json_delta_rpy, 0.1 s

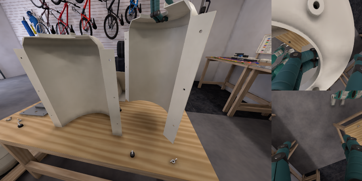R 388 -469 1139, 0 0 -100, 0 100 0, 126, tips 0 -75 146, 12 74 147, -12 74 147. L 631 242 1161, 19 -9 -98, 89 -40 21, 64, tips 0 96 132, 12 15 124, -12 15 125. Base. Head 36 26. Camera 183 54 1076, 73 53 -44, 59 -81 0

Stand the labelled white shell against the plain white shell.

{"left": {"position": {"x": -3.4, "y": -6.5, "z": 0.3}, "rotation": {"roll": -0.2, "pitch": 0.0, "yaw": -1.7}, "grip": 0.39}}
